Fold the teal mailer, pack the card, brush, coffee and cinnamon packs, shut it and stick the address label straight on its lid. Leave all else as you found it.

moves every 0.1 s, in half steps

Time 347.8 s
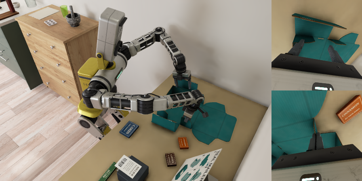C543 R566760461488599508450501414002e505695434 L572752528521597488584476451082e533691601

R500500500496500498500
R495496502490500487500
R489494506483500473500
R486492507482500466500
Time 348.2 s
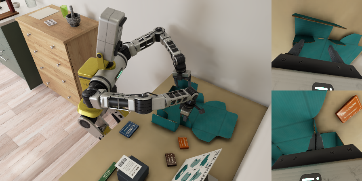C543 R565758462501600499449500414002e503690430 L572752528521597488584476451082e533691601

R484494508482500466500
R483496510480500466500
R483498510480500466500
R483502510480500466500e486452512
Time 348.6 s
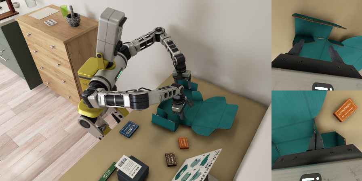C543 R561757464527595485449500414002e498679426 L572752528521597488584476451082e533691601

R482506512481500468500e491456522
R479512513481500473500
R477516514487500479500
R469524517496500494500
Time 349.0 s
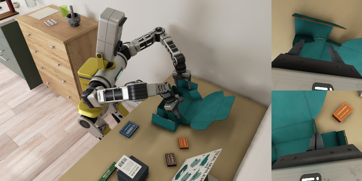C543 R557757466546585473449501414002e497671432 L572752528521597488583476451082e533691601

R463532521506500511500
R458544528516498528500
R455554529524498542500
R461560527526496548500
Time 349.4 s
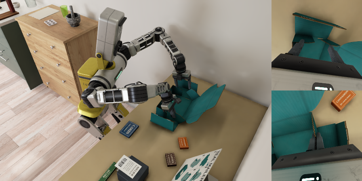C543 R550761470532593481448500414003e497673430 L572752528521597488583476450082e533691601

R467560521526496546500
R473562517522498535500
R479558513513498525500
R488548508508498516500
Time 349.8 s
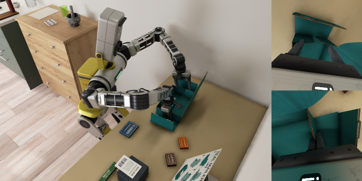C543 R545768474514599492448500414003e499681427 L572752528521597488583476451082e533691601

hold
hold
hold
R501522498 L503514503506500511500
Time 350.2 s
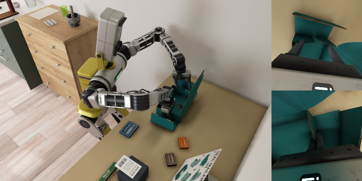C543 R544769474513599492449500414002e499682427 L572752528520597488584476451082e533691601

R501524498 L501520503511502520500
R503526499 L501524503512504522500
R503526497 L500524504513502521500
L502526505512502518500
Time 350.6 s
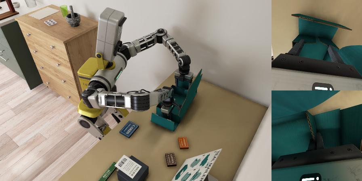C543 R544770474513599493450500414003e500682427 L572754529505600497585494448082e536691595

L503526503510500513500
R501510498501500503500 L501522503506500507500
R501504498500502500526
R502500501
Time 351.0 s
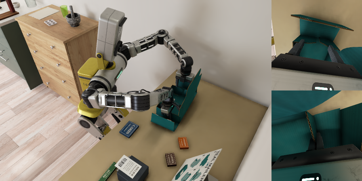C543 R544770474514599492449500414002e499682427 L572755529500600500585499447082e538691592

hold
hold
R503502499500500500500
hold
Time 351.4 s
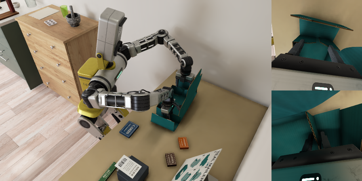C543 R545770474514599492449500414028e499682427 L572755529501600499585499447082e538691592

R500494500
R496456505501502503500e489470500
R492416508503502503500
R489396506505502498500
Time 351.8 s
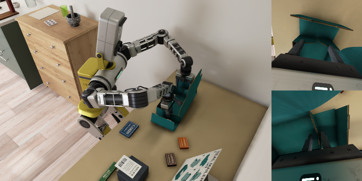C543 R543758475513599494448501414028e497677426 L572755529501600499585498447082e538691592

R486398498511500489510
R479410483521496476500
R473426465530494469540
R467452443540492476540e387518377
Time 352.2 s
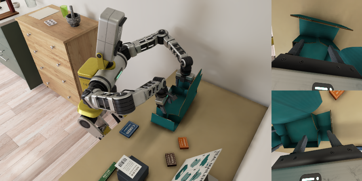C543 R538740470530595511453525415079e482669411 L572755529501600499585498447082e538691592

R470476431545492486540e382552382
R481494451531496493532
R494500482512498498500
hold
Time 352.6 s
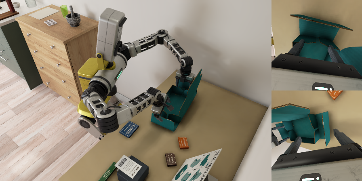C543 R534738462534589529458542420110e465677395 L572755529501600499585498447082e538691592

hold
hold
R503502499
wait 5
R504504502
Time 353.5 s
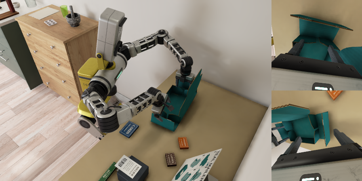C543 R534738461534590529458542420110e466677395 L572755529501600499585498447082e538691592

hold
hold
R503500499
hold
R503526499505500498500
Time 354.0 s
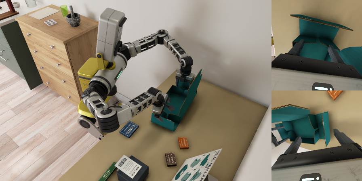C543 R534738462534589529458542420110e466677395 L572755529501600499585498447082e538691592

R503570497514498493500
R502600496520496489500
R501602498522494488500e488566476
R503586503518496488500
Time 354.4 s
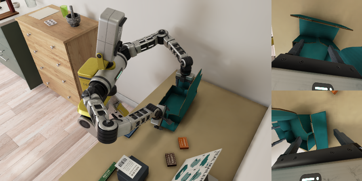C543 R534758461539581543464557426110e464689390 L572755529501600499585499447082e538691592

R507562509512498492500
R513536516508498497500
R518512525
R526504537503500497500
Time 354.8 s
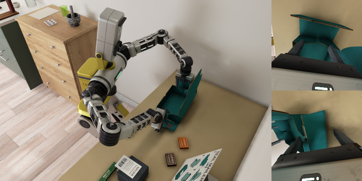C543 R536763464540580545465559427110e467693390 L572755529501600500585499447082e538691592

R531492545506500496500
R527474539509498493500
R521458528513498490500
R517446527515498489500
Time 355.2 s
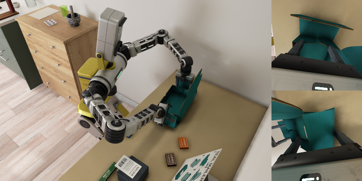C543 R541757471543575550468565431110e472693393 L572755529501600500585499447083e538691592

R519448532515498491500e501486503
R523452538517496490500
R526458541523496486500
R521476533518496488500
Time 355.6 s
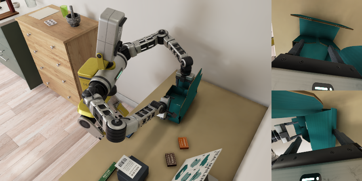C543 R545748479548564561475576440110e473692394 L572755529501600500585499447082e538691592

R510502513503498497500
R504520500487502505478
R503528497472506510500
R506528502462506512480
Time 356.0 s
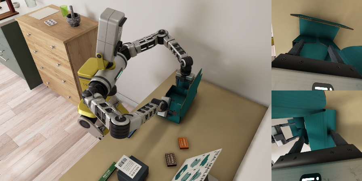C543 R546752480546573551471566431079e477690397 L572755529501600500585499447082e538691592

R504530502457508515500
R503530497455510514490e552454563
R502532494456512512500
R502534494457512510491
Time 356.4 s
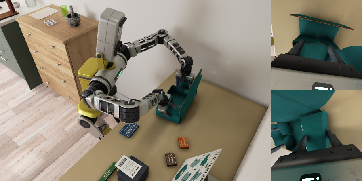C543 R546758479541589521460538416061e488681410 L572755529501600500585499447082e538691592

R501536492458512508500
R499538491458512506487
R498540488462512504500
R498536490468510500490
